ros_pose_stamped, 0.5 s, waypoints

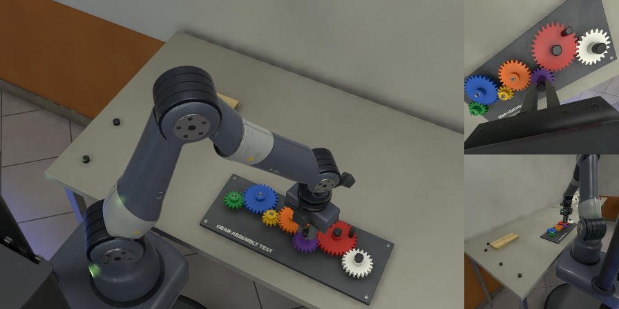R 326 -307 81, 0 -1 -100, -26 -97 0, 18. Base. Camera -330 -480 1177, 54 30 -78, 49 -87 0
pose: {position: {x: 0.3261, y: -0.3072, z: 0.0807}, orientation: {x: 0.991, y: -0.131, z: 0.001, w: 0.002}}
gripper: {position: 0.0178}
base: {forward: 0.0000, left: 0.0000, turn_left: 0.000}

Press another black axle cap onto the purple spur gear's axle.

pose: {position: {x: 0.3260, y: -0.3074, z: 0.0727}, orientation: {x: 0.991, y: -0.131, z: 0.001, w: 0.002}}
gripper: {position: 0.0000}
base: {forward: -0.0001, left: 0.0000, turn_left: 0.000}
